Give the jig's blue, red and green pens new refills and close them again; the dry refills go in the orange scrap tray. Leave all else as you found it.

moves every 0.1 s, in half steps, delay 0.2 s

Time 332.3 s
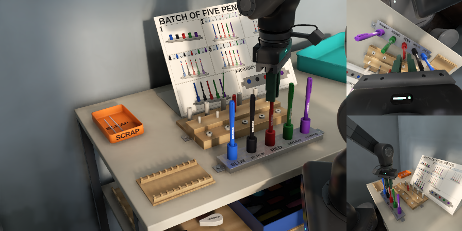C528 R545601453500600500451500413015e570473398

R500500500500414500500
R499500499500400500500
R499498499500394500500
R501498499500392500500
R501500499500392500500
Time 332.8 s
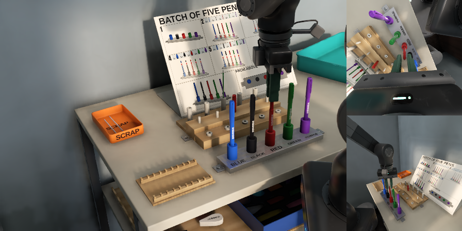C528 R545602453500600500512500401015e570473398

R499500499500392500500
R499500499500390500500
R500498500500390500500
R500498500500392500500
R500500500500392500500
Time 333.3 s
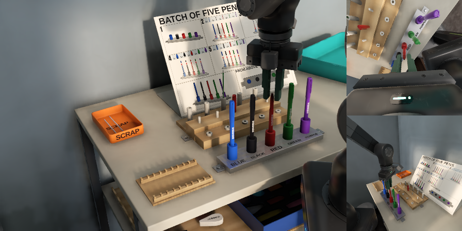C528 R545601453500600500592500460015e570473398

R499500499500392500500
R499500499500392500500
R500500500500392500500
R500500500500392500500
R500498500500392500500
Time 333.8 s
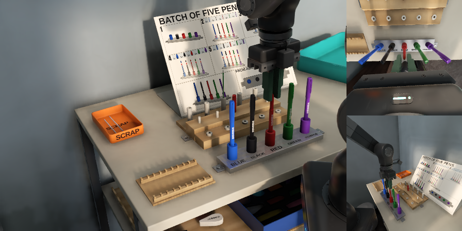C528 R545601453500600500581500559015e570473398

R500498497501392499500
R500500497501392499500
R499500499500390500500
R500500500500390500500
R500498500500392500500
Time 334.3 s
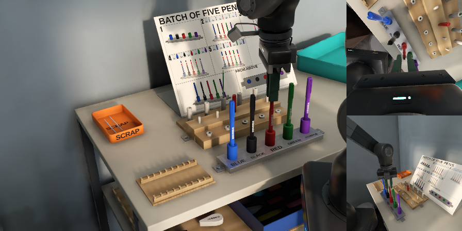C528 R545601453500600500491500600015e570473398

R500498500500392500500
R500500500500392500500
R500500500500392500500
R499500499500394500500
R500500497500406500500
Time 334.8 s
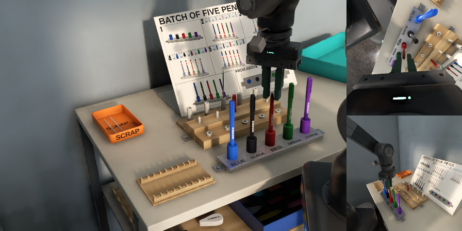C528 R545601453500600500409500542015e570473398

R501500499500424500500
R500498500500458500500
R500498500500486500500
hold
hold
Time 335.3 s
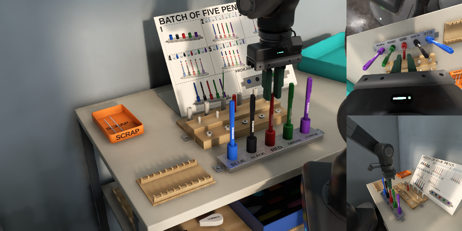C528 R545601453500600500405500468015e570473398

R499500499500502500492
hold
hold
hold
hold
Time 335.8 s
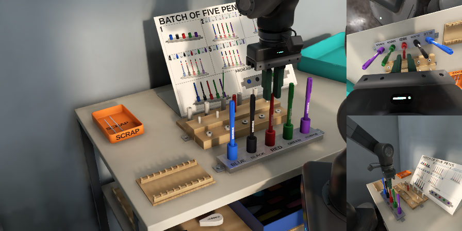C528 R545601453500600500405500468015e570473398

hold
R501500499500504500500
R501500499500530500497
R501500499500562500500
R500500500500586500500
R500500500500602500500
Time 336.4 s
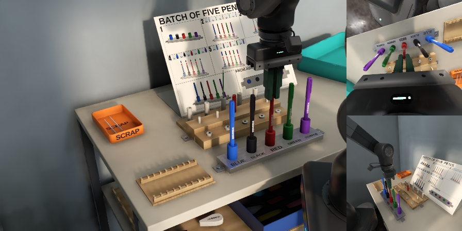C528 R545601453500600500403500477007e570473398

R499500499501608499500
R500500497501608499500
R500500497500608500500
R501500499500608500500
R500500500500608500500
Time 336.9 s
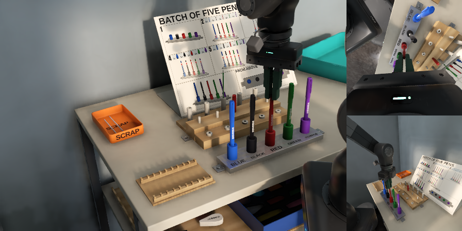C528 R545601453500600500424500565007e570473398

R499500499500608500500
R499500499500608500500
R500500497500610500500
R499500499500610500500
R499500499500608500500
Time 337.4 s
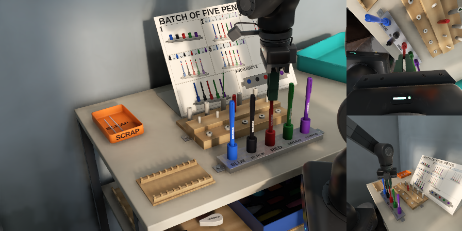C528 R545601453500600500517500598007e570473398

R500500500500608500500
R500500500500608500500
R499500499500608500500
R499500499500608500500
R499500499500608500500
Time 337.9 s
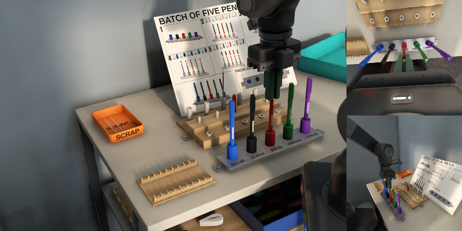C528 R545601453500600500594500535007e570473398

R499500499500608500500
R500500500500608500500
R500500500500608500500
R500500500501610499500
R500500500501610499500
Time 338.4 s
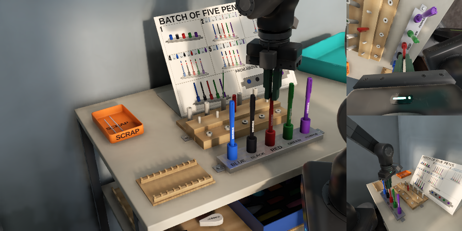C528 R545601453500600500578500437007e570473398

R499500499501608501500
R500500500501606501500
R500500500500594500500
R500500500500574500500
R500500500500542500500
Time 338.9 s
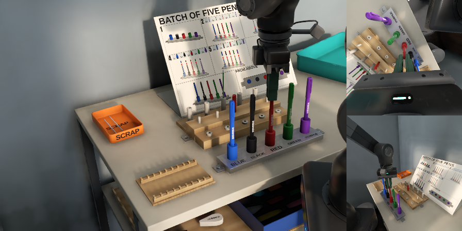C528 R545601453500600500485500401007e570473398

R499500499500514500500
hold
hold
R501500499500500500508
hold
